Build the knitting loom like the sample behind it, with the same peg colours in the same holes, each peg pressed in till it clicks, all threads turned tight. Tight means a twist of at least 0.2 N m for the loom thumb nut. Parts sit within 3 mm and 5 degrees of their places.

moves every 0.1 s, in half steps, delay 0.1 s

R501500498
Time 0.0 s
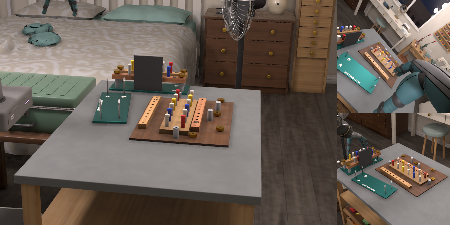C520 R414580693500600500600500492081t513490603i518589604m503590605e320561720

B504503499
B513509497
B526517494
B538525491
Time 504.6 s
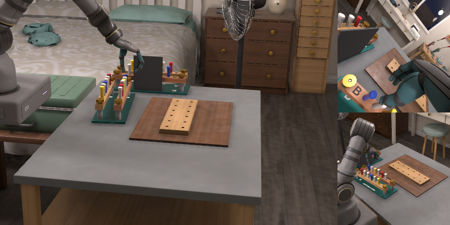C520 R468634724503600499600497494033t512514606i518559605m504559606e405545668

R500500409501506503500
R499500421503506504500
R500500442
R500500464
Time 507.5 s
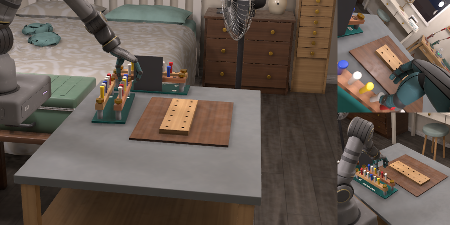C520 R467637706499600500599501490041t513512605i518565606m504565606e398541662

R486420493t500502500
R486404493
R486408493
R491432496t499502499
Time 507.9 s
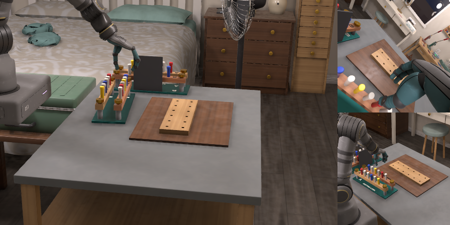C520 R465625705500600500599500489042t513512605i518566605m504565606e388536664

R495454497
hold
hold
hold
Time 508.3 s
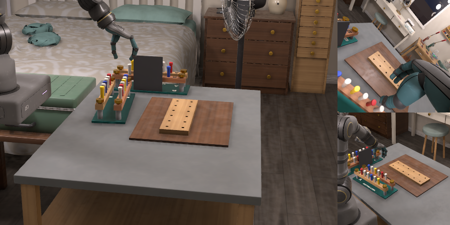C520 R464617704500600500599500490040t512513604i518566605m504565606e378533669

R501498498
hold
hold
hold
hold
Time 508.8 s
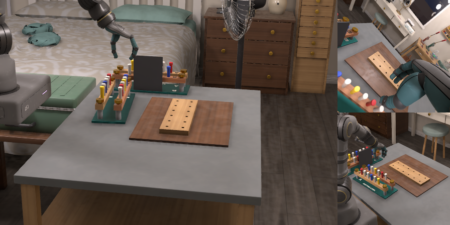C520 R464617704500600500599500490040t512513604i518566605m504565606e378533669

hold
hold
hold
hold
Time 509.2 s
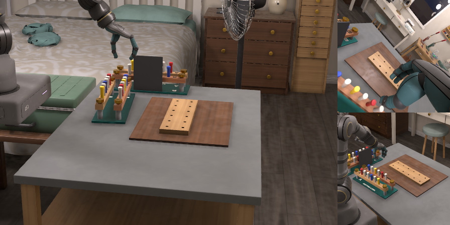C520 R464617704500600500599500490040t512513604i518566605m504565606e378533669

hold
hold
hold
hold
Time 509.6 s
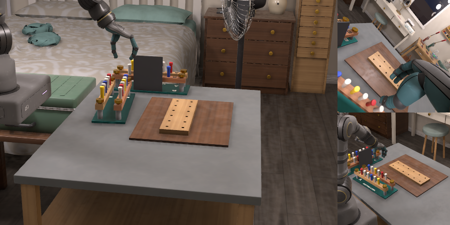C520 R464617704500600500599500490040t512513604i518566605m504565606e378533669

done
